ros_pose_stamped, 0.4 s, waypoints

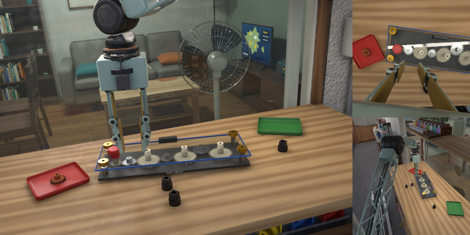R 606 746 111, 1 1 -100, -19 -98 -1, 48. Base. Camera -226 816 495, 91 -22 -36, -26 -96 -7
pose: {position: {x: 0.6061, y: 0.7461, z: 0.1105}, orientation: {x: -0.995, y: 0.096, z: -0.005, w: 0.005}}
gripper: {position: 0.0484}
base: {forward: 0.0000, left: 0.0000, turn_left: 0.000}

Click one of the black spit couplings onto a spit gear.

pose: {position: {x: 0.5343, y: 0.6915, z: 0.1030}, orientation: {x: -0.995, y: 0.099, z: 0.001, w: -0.001}}
base: {forward: 0.0000, left: -0.0005, turn_left: 0.000}
